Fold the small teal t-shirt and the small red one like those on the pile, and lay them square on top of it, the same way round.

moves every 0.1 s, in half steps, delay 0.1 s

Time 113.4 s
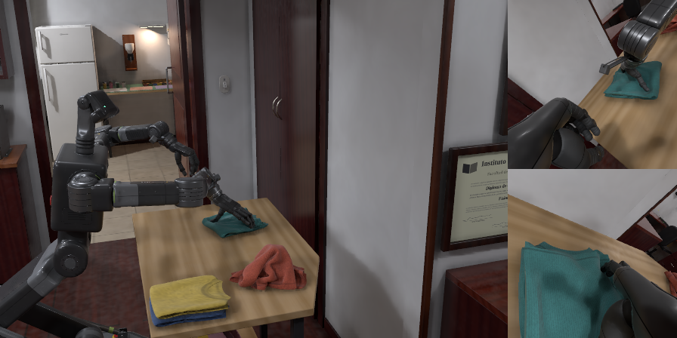C517 R475708730501600500597499477096t515463606i521630607m504631608r487631604l469625583e444646658 L427670789515598487405518525015t515468625i521438626m504438625r487438621l473436610e328640835

R482500486500466500500
R480500485500468500500
R480498485500468500500t499501501m500499500
R480498485500468500500
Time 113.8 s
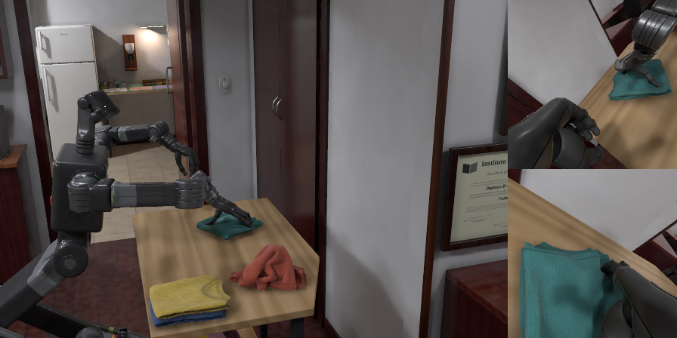C517 R471708728501600500600499501096t514464606i521630607m504631608r487631604l469625583e445644649 L427670789515598487405518525015t515468625i521438626m504438625r487438621l473436610e328640835

R482500486500468500500
R480500483502468500500e499490462
R483500488502476500500e498490468
R491498493t500500501
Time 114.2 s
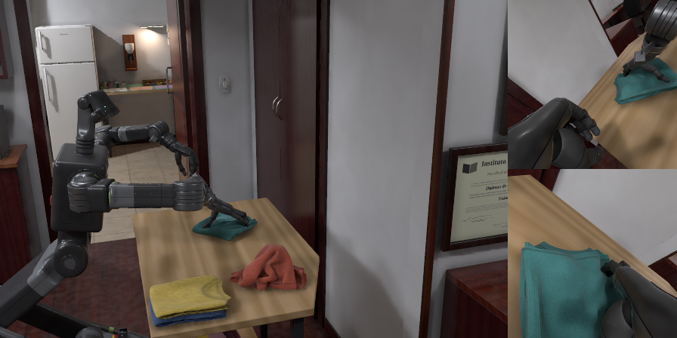C517 R467708725501600500598499521096t514464606i521630607m504630608r487631604l469625583e445643641 L427670789515598487405518525015t515468625i521438626m504438625r487438621l473436610e328640835

hold
hold
Rt500500499 L500496498
hold
hold
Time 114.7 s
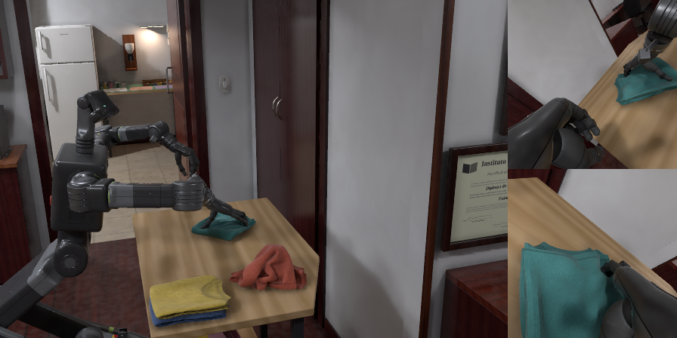C517 R467708725501600500598499522096t515464606i521630607m504630608r487631604l469625583e445643641 L427670789515598487405518525015t515468625i521438626m504438625r487438621l473436610e328639835

hold
R491500493500486498500
R482500486500474498500t501500501
R478500481500468500500
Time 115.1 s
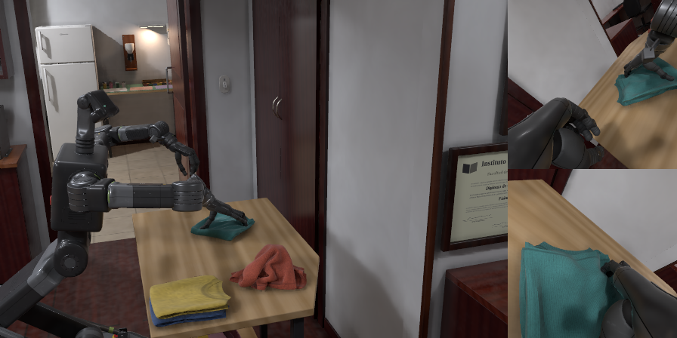C517 R466708724501600500595499531096t515464606i521630607m504630608r487631604l469625583e445643638 L427670789515598487405518525015t515468625i521438626m504438625r487438621l473436610e328639835

R478498483500468500500
R478500483500468500500t499500500 L498498498
R478500483500468500500
R478500481500468500500t498500500e492492463
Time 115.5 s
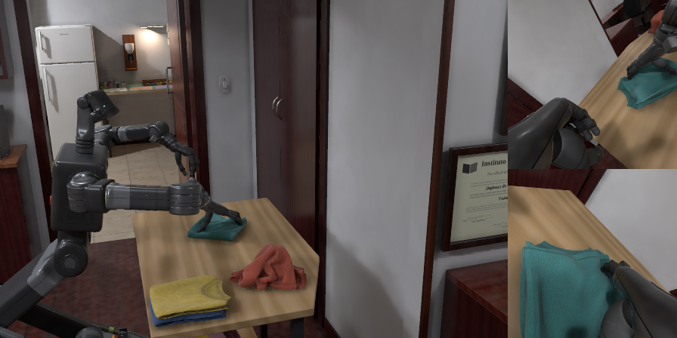C517 R461708721501600500586499551096t516463606i521630607m504630608r487631604l469625583e444642630 L427670789515598487405518525015t515468625i521438626m504438625r487438621l473436610e328639835

R476498481500468498500e492490463
R476498481502468498500e490492463
R476500481502468500500t499501500i500501500
R476500481500468500500
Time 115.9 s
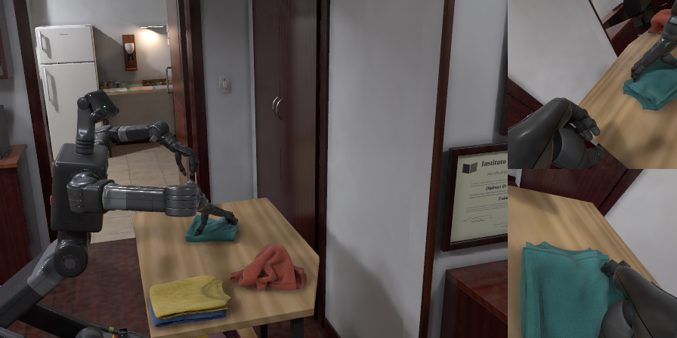C517 R456708717501600501572499570096t515463606i521630607m504630608r487631604l469625583e442640622 L427669789515598487405518525015t515468625i521438626m504438625r487438621l473436610e328640835

R476500481500468500500
R474498481500468500500i500499500
R476498481500468500500
R474500481502468500500m500500499
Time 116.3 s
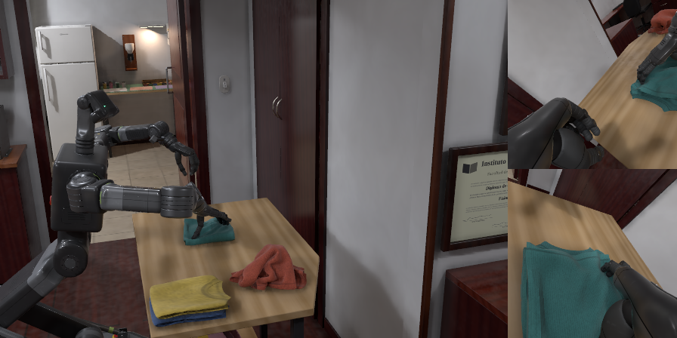C517 R451708714501600500554499584096t515464606i521630607m504630608r487631604l469625583e440638616 L427670789515598487405518525015t515468625i521438626m504438625r487438621l473436610e328640835

R474500481502470500500
R474498481500470500500e491482479
R474498481500468500500e490478481
R474500481500468500500t500499500m500500501e490482481
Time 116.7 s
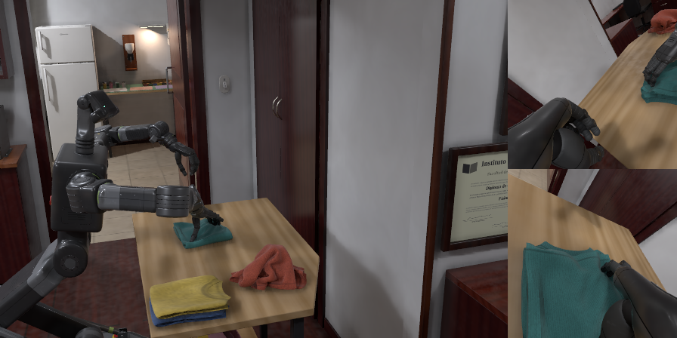C517 R446708710501600501534499594096t514464606i521630607m504630607r487631604l469625583e438635612 L427670789515598487405518525015t515468625i521438626m504438625r487438621l473436610e328640835

R474500479502468500500e490484483
R472500479502468500500
R474498481500470500500
R472498480500470500500
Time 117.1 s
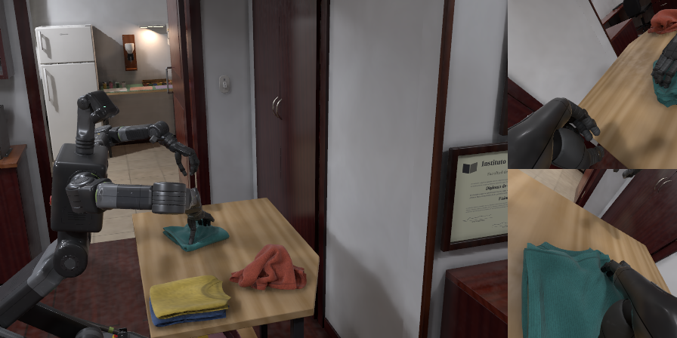C517 R441708706501600501512499599096t514463606i521630607m504631608r487631604l469625583e436632609 L427670789515598487405518525015t515468625i521438626m504438625r487438621l473436610e328640835

R472500479500468500500m501499501
R470500478500468500500t501500499
R472500480500468500500
R470500480500468500500
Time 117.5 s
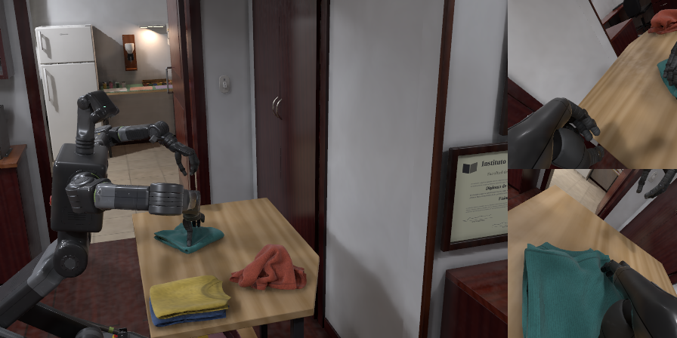C517 R435708702500600501489499599096t515463605i521630607m504630609r487631604l469625583e434633605 L427669789515598487405518525015t515468625i521438626m504438625r487438621l473436610e328640835

R472500479500468500500
R470500478500468502500
R472500479500468502500e495510489
R470500478500468500500e495508491
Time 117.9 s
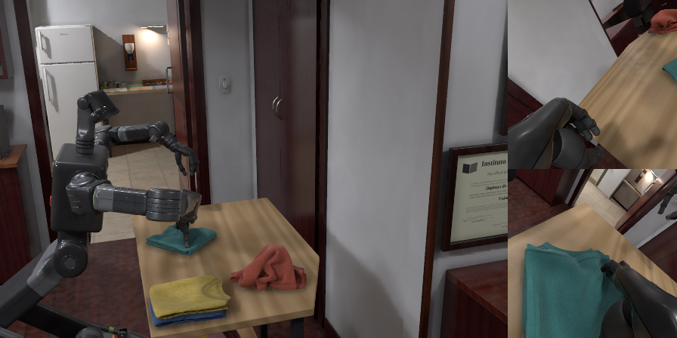C517 R430708698500600501466499594096t515463605i521630607m504630609r487631604l469625583e433636603 L427670789515598487405518525015t515468625i521438626m504438625r487438621l473436610e328640835

R470500478500470500500i501500501m500500499e495508491
R470500478500470500500e497510494
R470500478500468500500e498510496
R470500478500468500500e498508498
